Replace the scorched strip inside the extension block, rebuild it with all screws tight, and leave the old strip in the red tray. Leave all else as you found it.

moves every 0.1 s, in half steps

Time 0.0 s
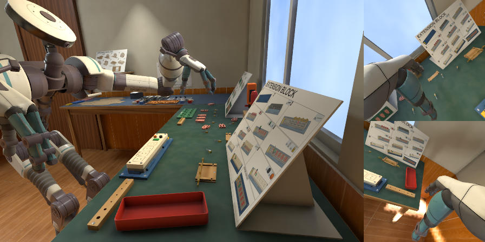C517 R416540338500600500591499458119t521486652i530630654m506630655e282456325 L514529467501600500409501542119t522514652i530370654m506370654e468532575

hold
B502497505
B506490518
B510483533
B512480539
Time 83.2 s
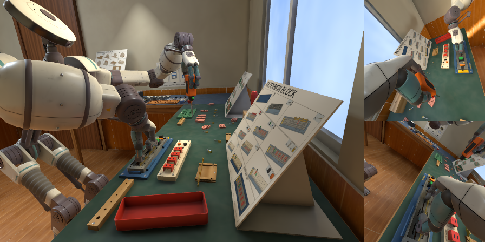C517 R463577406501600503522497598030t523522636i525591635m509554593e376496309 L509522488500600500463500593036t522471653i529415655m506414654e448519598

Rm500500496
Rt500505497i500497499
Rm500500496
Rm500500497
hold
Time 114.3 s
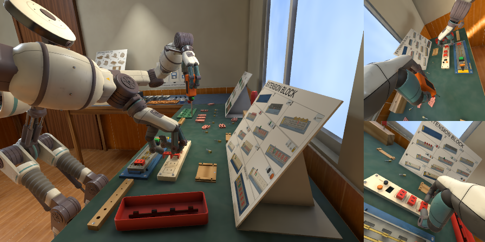C517 R483569390505600499597495477012t525534634i526578636m509554582e381484313 L509523488500600500463500593036t521471653i530415654m506414654e448518598

R423498531500502500500m500501497e477506488
R412500535
R425500530501502503500
R447500520
R469504515
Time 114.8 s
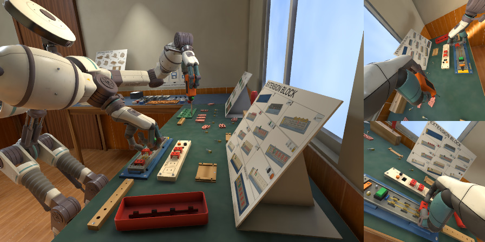C517 R464569397505600499597495476012t525534634i526578636m509555579e375484310 L508522488500600500464500593036t521471653i530415654m506414654e448518598

R483508508
R492512503
R496514500
R497510501
R500504500
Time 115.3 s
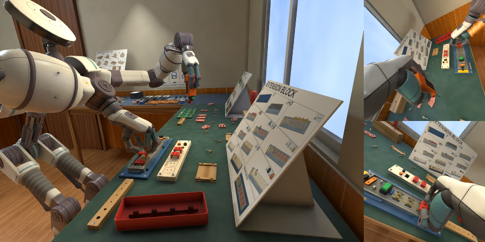C517 R462572399504600499597496476012t525534634i526578636m509555579e376485310 L509522488500600500463500593036t521471653i530415654m506414654e448518598

hold
hold
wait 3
R502502501504500500500
R504506502509500500500
R502508501508500501500
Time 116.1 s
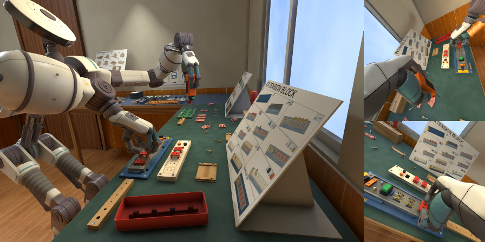C517 R462573399504600503597497476012t525534634i526578636m509555579e375486310 L509522488500600500464500593036t521471653i530415654m506414654e448518598

R500510500
R500512500
R498512499
R498506499501500498500
hold
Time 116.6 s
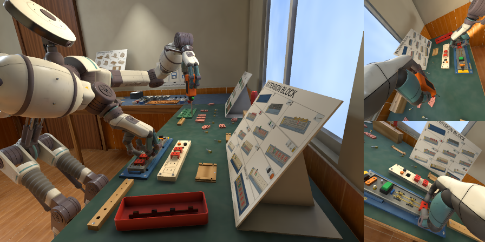C517 R462575399504600504597497476012t525534634i526578636m509555579e374488309 L509522488500600500464500593036t521471653i530415654m506414654e448518598

R500500500
hold
Rt500505498i501494498m500501500
Rt500502499i500498499m500501500
R500498500t500499500i500501500m500499500
Rm500499500
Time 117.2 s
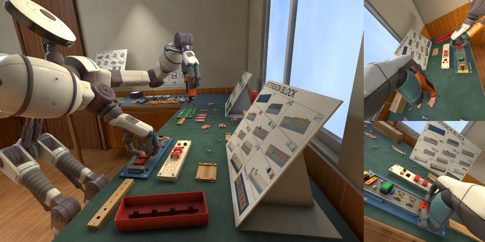C517 R462575399504600504597497476013t524534634i526579636m509555579e374488309 L509522488500600500464500593036t521471653i530415654m506414654e448518598

R500496500t500498500i500501500
R500488500t500497500i499505500m500500504e496500498
R500478500t500494499i499508499m500500507e493498497
R504478500t500493500i499509499m500498509e497490501
R509480500t500496500m500500509e501488503
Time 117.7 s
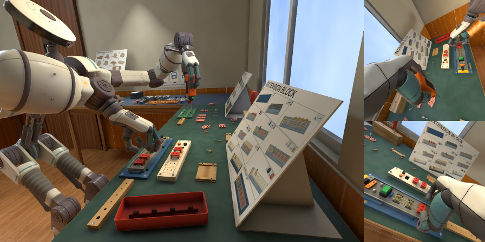C517 R463571399504600504597497476023t524527633i525588635m509553587e373487309 L508522488500600500464500593036t521471653i530415654m506414654e448518598

R520488500t500499500
R529494500497500501500t500501500m500501504
R549502498496500500500
R571502497496500498500
R587502497496502498500e553496528
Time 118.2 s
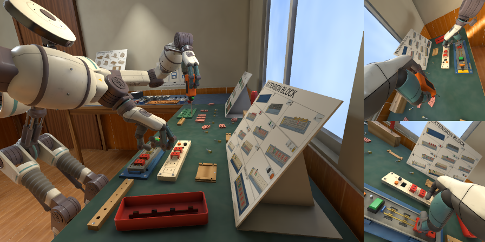C517 R476570398504600502597497476024t524527633i525589635m509554592e381484313 L509522488500600500463500593036t521471653i530415654m506414654e448518598

R587502497495502498500e556500532
R571502499e545502527
R548502500496500498500
R522500499
R507498499499500497500
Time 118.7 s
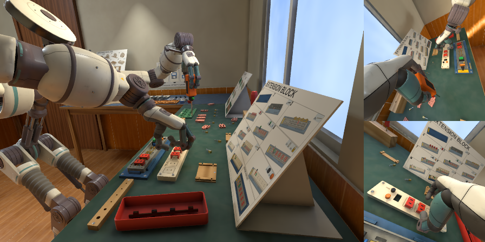C517 R490571398504600499597496475024t524527633i525589635m509554592e391484319 L509523488500600500464500593036t521471653i530415654m506414654e448519598

hold
R498500499
hold
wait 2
R497508501
R497518503
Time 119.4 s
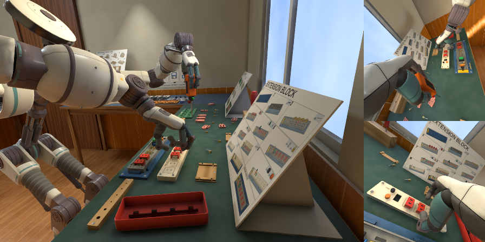C517 R490571398505600499597495475024t524527633i525589635m509554592e391484319 L509522488500600500464500593036t521471653i530415654m506414654e448519598

R497520503
R497518501
hold
R500504500
hold
hold
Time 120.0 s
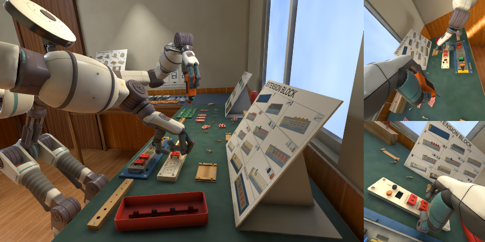C517 R489575398505600499597495475024t524527633i525589635m509554592e392486319 L509522488500600500463500593036t521471653i530415654m506414654e448519598

Rt500502500i500498500
Rt500505500i501495500
Rt500505500
Ri501495500
Rt500502500i500495500
Rt500502500i500495500
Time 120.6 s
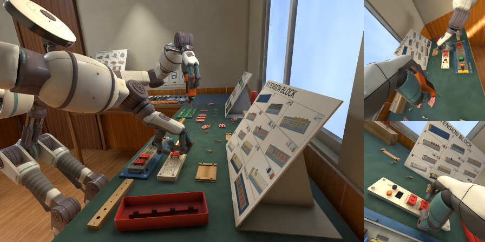C517 R489575398505600499597495475016t524532634i526582635m509554592e392486319 L509522488500600500463500593036t521471653i530415654m506414654e448519598

Rt500502500i501495500
Rt500503499i501495500
Rt500501500i500500501
Rt500501499i500498499
R500498500500502500500t500503498i500497498m500500497
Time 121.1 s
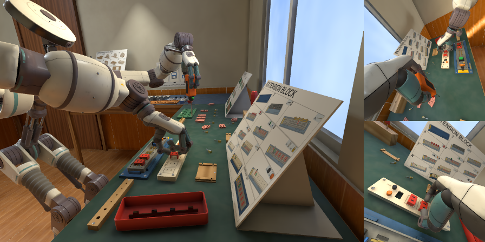C517 R489575398505600499597495475012t524534633i526579636m509554592e392486319 L509522488500600500464500593036t521471653i530415654m506414654e448519598

R500486500t500502499m500499496
R500474500t500504499i501495498
R497474501t500504499i501494498m500500496
R495480502t500505498m500500496
R492488503t500506498i501493498m500500496
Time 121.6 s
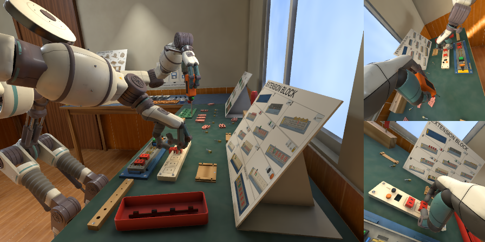C517 R489569399505600499596495474011t524534634i526579636m509554586e391483319 L509522488500600500464500593036t521471653i530415654m506414654e448519598

R487496505i501493497m500500496
R466500513500498500500t500507497i501492497m500500496e490504493
R444500523e485508489
R422498533502498501500t501508497m500501497
R414498536
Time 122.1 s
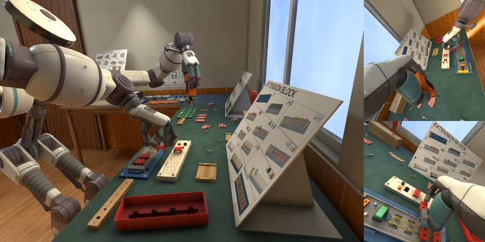C517 R475569404505600499597495475012t524534634i526578636m509554580e387483317 L509522488500600500464500593036t521471653i530415654m506414654e448518598

R425500530501498503500
R446502524m500501499
R469504515
R483506508
R492512503e503512499
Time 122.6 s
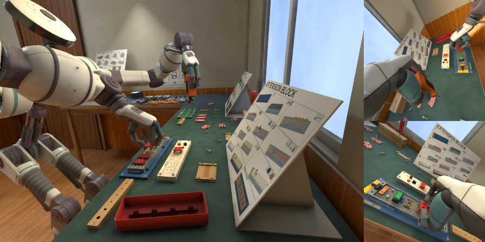C517 R464570409505600500597495476012t524534634i526578636m509556579e386482316 L509522488500600500463500593036t521471653i530415654m506414654e448518598

R497516501
hold
hold
R497500501
hold
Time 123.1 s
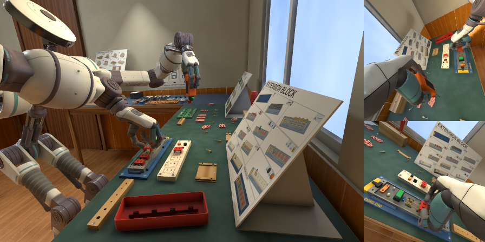C517 R464572409504600500597496476012t524534634i526578636m509556579e386484316 L509522488500600500464500593036t521471653i530415654m506414654e448519598

hold
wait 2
R501502498504500502500
R503506499508498501500
R502508501
R500510500504500502500
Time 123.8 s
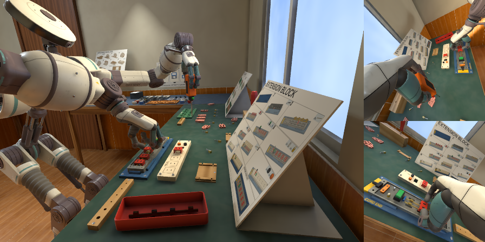C517 R464573409503600503597497477012t524534634i526578636m509556579e385486315 L509522488500600500463500593036t521471653i530415654m506414654e448519598

R500510500502500501500
R500510500
hold
hold
hold
Rt500504498i501496498
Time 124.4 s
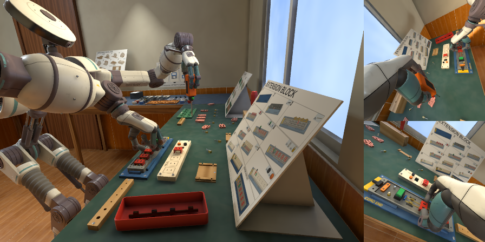C517 R464575409503600504597498477012t524534634i526578636m509556579e385487315 L509522488500600500464500593036t521471653i530415654m506414654e448519598

R500498500t500499500i500499500
Ri500501500
R498496499
R498488499t500499500i500502500m500500501
R500480500t500496500i499506500m500499506
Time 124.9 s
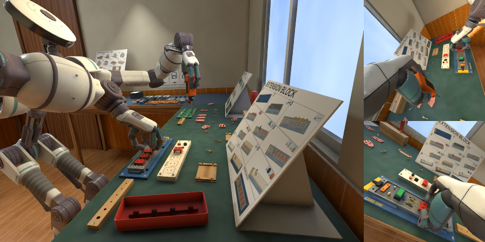C517 R464574409503600504597498477014t524533634i526579636m509556579e384486315 L509522488500600500464500593036t521471653i530415654m506414654e448519598

R506478501t500492501i499509499m500500507
R511480500t500494499i499508499m500500507
R520488500t500498499m500500507
R531496499498500499500m500499506
R554500498496502498500m500499505e531502518
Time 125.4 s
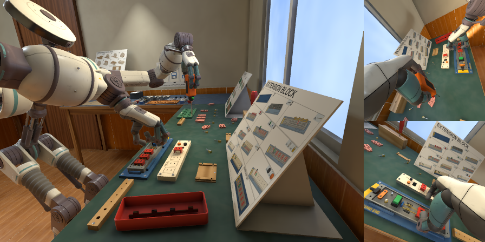C517 R469570409503600503597498477024t524527633i525589635m509555590e386483316 L509522488500600500463500593036t521471653i530415654m506414654e448519598

R572502499495502498500e543502526
R584504498495502498500e548504530
R587504497495502498500
R571502499
R548500500497500497500
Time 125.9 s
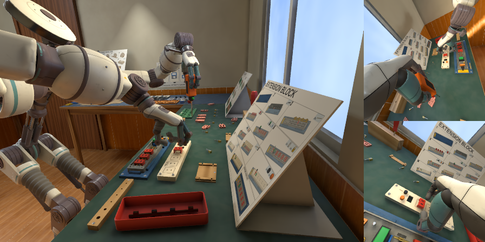C517 R489571409504600499597496475024t524527633i525589635m509554593e398483324 L509523488500600500463500593036t521471653i530415654m506414654e448518598

R522500499
R507500499
hold
hold
hold
hold
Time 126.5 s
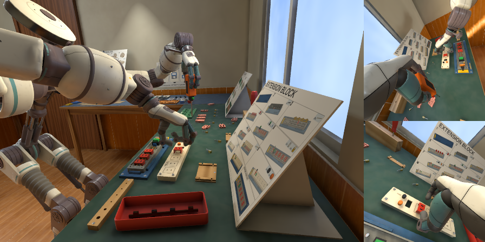C517 R492571408505600498597495475024t524527633i525589635m509554593e399483325 L509522488500600500464500593036t521471653i530415654m506414654e448518598

hold
R497506501
R495514502502502501500
R495518502
R497518501
hold
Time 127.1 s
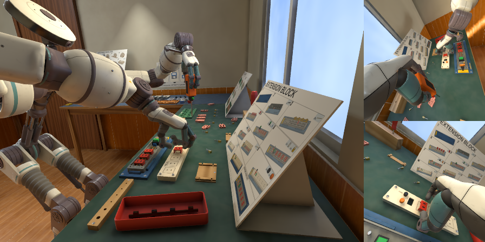C517 R491574409505600499597495474024t524527633i525589635m509554593e400485325 L509522488500600500463500593036t521471653i530415654m506414654e448518598

hold
hold
R500500500
Rt500502500i500498500
Rt500505500i501495500
hold
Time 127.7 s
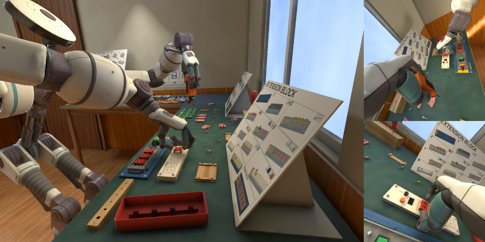C517 R492575409505600499597495474019t524530633i525586635m509554593e400485325 L509522488500600500464500593036t521471653i530415654m506414654e448518598

Ri501495500
Rt500502500i500495500
Ri500495500
Rt499502500i500495500
Rt500503500i501495500
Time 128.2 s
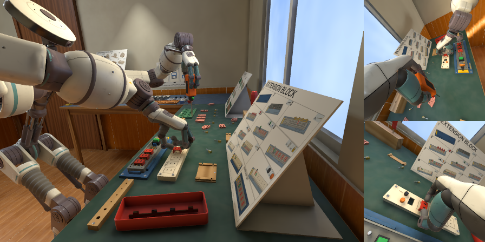C517 R492575409505600499597495474012t524534633i526579635m509554593e400485325 L509522488500600500464500593036t521471653i530415654m506414654e448518598

Rt500504500i501495500
Rt500501499i500499499
Rt500503498i500496498m500500497
Rt501506497i501494496m500499496
R500498500
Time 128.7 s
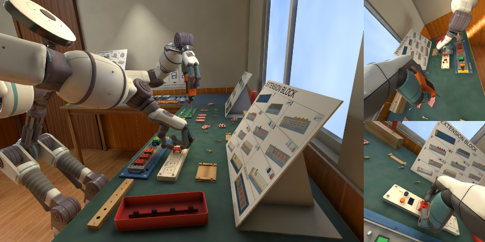C517 R492575409505600499597495474011t524534633i526579636m509554590e400485325 L509522488500600500464500593036t521471653i530415654m506414654e448518598

R500484500t501507498i502492497m500500496
R500472500t500507497m500500496
R500472500i501492497m500500496
R497482501m500500496
R492488503
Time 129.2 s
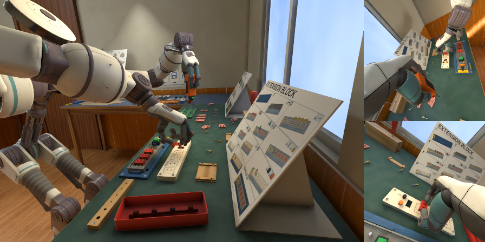C517 R491569409505600499597495474011t524534634i526578636m509554584e399482325 L509522488500600500463500593036t521471653i530415654m506414654e448518598

R484494506m500500496e495502496
R466496513e494504495
R444500523m500501497e492500494
R424500532501498503500e488492492
R411498537e491494496
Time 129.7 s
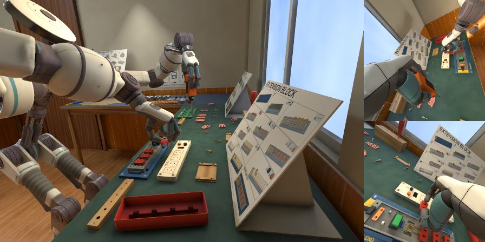C517 R477569414504600500597496475012t524534634i526578636m509555580e396482324 L509522488500600500464500593036t521471653i530415654m506414654e448519598

R422500533m500501499
R441502524501500503500
R466504513
R482506507
R492512503
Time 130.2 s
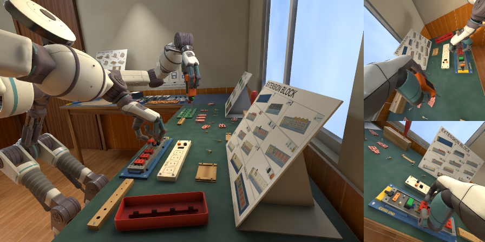C517 R466569419504600500597496475012t524534634i526578636m509555579e396481323 L509523488500600500464500593036t521471653i530415654m506414654e448518598

R497516503
R499512502
R500504500
hold
hold
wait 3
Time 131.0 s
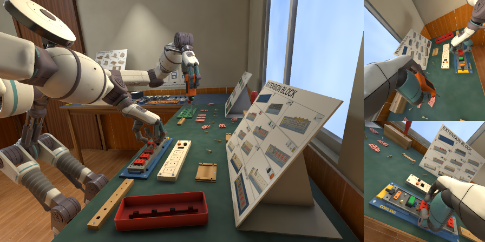C517 R466571419503600500597497475012t524534634i526578636m509555579e396482324 L509522488500600500464500593036t521471653i530415654m506414654e448518598

R502504501503496499500
R503508499504492500500
R503512499504494500500
R502512501
R500512500502498501500
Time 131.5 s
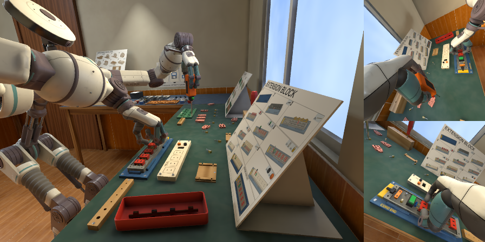C517 R466574419504600503598497479012t524534634i526578636m509555579e395484322 L509522488500600500464500593036t521471653i530415654m506414654e448518598

R500510500
R500506500
hold
hold
Rt500505498i501494498
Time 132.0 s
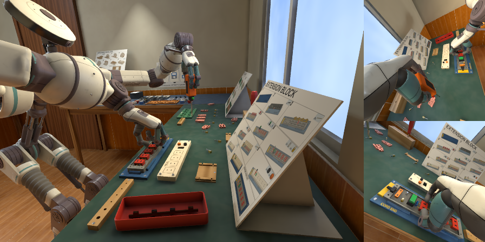C517 R467575419503600503598498480012t524534634i526578636m509555579e395485322 L509522488500600500464500593036t521471653i530415654m506414654e448518598

R498498499t500502499i500498499
Rt500499500i500501500
R500496500
R500484500t500498500i500501500e497498501
R500472500t500497500i499505500m500499504e494490499
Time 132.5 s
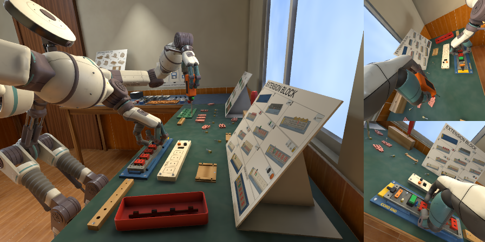C517 R466574419503600503598498480014t524533634i526579636m509555579e395484322 L509522488500600500463500593036t521471653i530415654m506414654e448518598

R500462500t500494500i499508500m500499508e490484498
R505460498t500492501i499510499m500498509e488476497
R512468492t499490504i498510501m500500508
R524472486497500501500t497493506i498509504m500500506
R538474478497502503500t499496503
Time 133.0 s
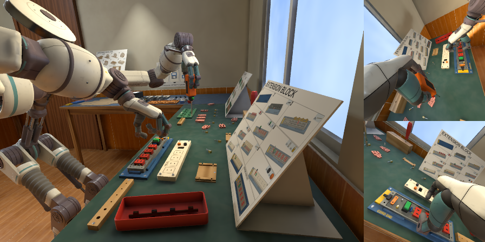C517 R469565418503600502598498480031t523522637i524593637m509554590e392479322 L509522488500600500463500593036t522471653i530415654m506414654e448519598

R550472472497502503500
R544476474497500503500t500500499
R533482480497500503500m500500501e501492503
R517490490t501500500e504502502
R506496496e502502501
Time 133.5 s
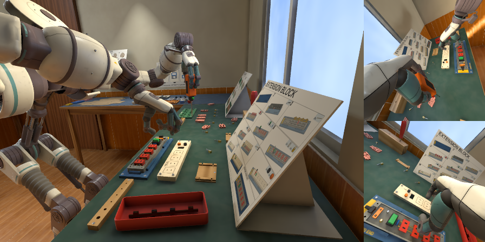C517 R479559412500600500598500479034t523521638i523596640m509554593e392476323 L509522488500600500464500593036t522471653i530415654m506414654e448518598

hold
hold
hold
Rt500498504i500504505m499500505
Rt502488511i501515513m499504524
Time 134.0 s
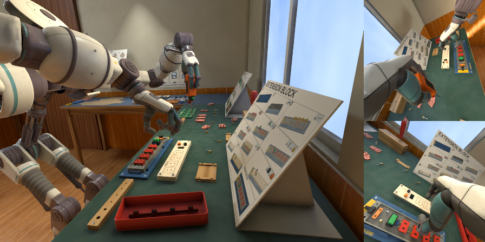C517 R479559412500600500598500479036t524519640i523599643m508554596e392476323 L509522488500600500464500593036t522471653i530415654m506414654e448518598

Rt500477514i503526514m497529550
Rt498471510i505526508m497567554
Rt497478503i506514502m498563535
Rt499490500i504507499m500542510
Rt499496499m501521500
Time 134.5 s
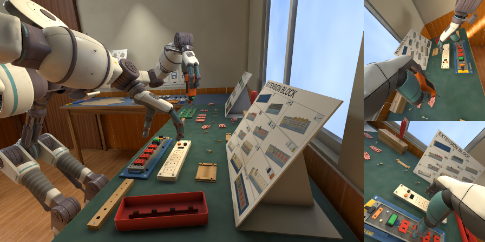C517 R479559412500600500598500479117t522488652i530628654m505621655e392476323 L509522488500600500463500593036t522471653i530415654m506414654e448518598

hold
hold
hold
R503502499t500502501
R511506494t500508501i500496501m500496500
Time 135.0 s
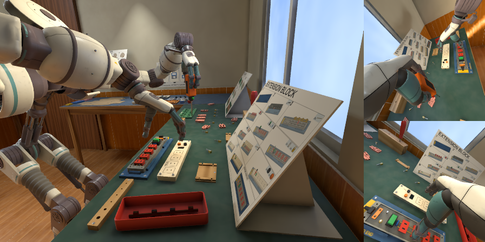C517 R479560412500600500598500479119t522487652i530629654m506630655e393476323 L509522488500600500464500593036t522471653i530415654m506414654e448518598

R521512487t500512501i500493501m500493500
R527516484t500512501i500490501m500490500
R530518481t500509501i500490500m500489500
R530520481i500490500m500489500
R530520481i500490500m500489500
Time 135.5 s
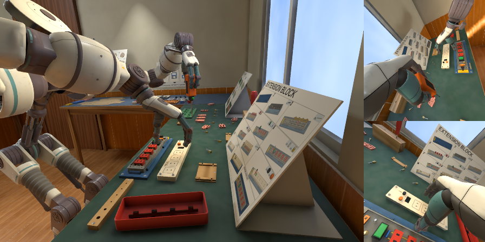C517 R487564407500600500598500479091t522503655i530614655m506615655e394478323 L509522488500600500463500593036t522471653i530415654m506414654e448518598

R528518482t500501498i500496500m500495500
R524514485t500505499i500496500m500495500e503516497
R515508491t500499500i500499500m500499500
Rt500503500i500495500m500496500
R498500499t500501500i500499500m500499500
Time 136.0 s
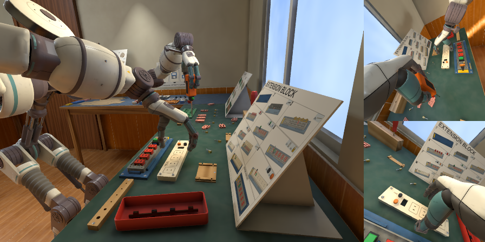C517 R491567405500600500598500479083t522505654i529607655m506608655e395481323 L509522488500600500464500593036t522471653i530415654m506414654e448518598

R498500499
Rt500499500i500501500
Rt500503500i500497500m500498500
Rt499500500i500501500m499500500
Ri500501500
Rt500501500m500501500
hold
R500502500t500500499m500498500
R500512500t500502500i500498500m500498500
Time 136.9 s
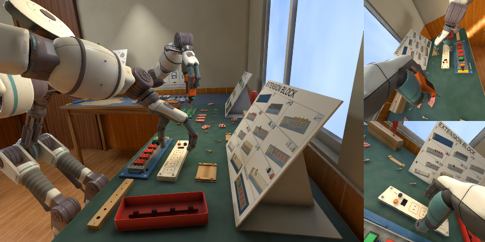C517 R491567405500600500598500479080t521508654i529608655m506608655e395481323 L509522488500600500464500593036t522471653i530415654m506414654e448518598

R498524499i500499500
R499532497t500507500i500496500m500497500 Lt504469491i499520494
R501534498t500502500i500499500m500499500
R500530500t500503500i500498500m500499500
R497526501t500498500i500501500m500501500
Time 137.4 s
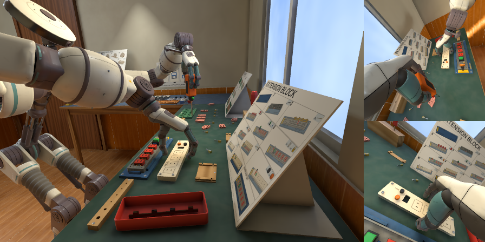C517 R491575405500600500598500479073t522512653i529605655m506605655e397485323 L509522488500600500463500593036t522471653i529415654m506415654e448518598

R498516499
hold
R500498500
hold
hold
R500500500502500501500
